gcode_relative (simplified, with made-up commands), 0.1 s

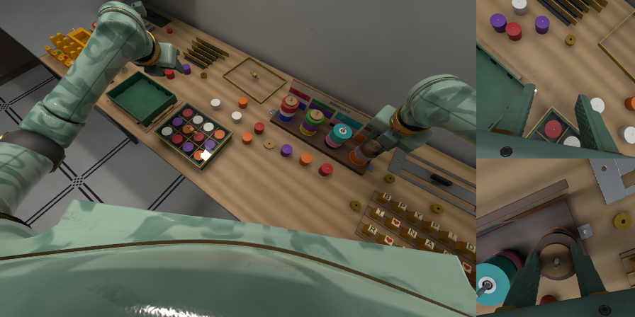R 444 -343 102, 15 -12 -98, -64 -77 0, 35. L 574 274 181, 57 -1 -82, 0 -100 1, 47. Base. Camera 121 9 568, 43 6 -90, 14 -99 0

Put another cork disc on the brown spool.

T1 G91 G1 X0.9 Y0.2 Z0.9 A0.0 B0.0 C0.0 S53.2
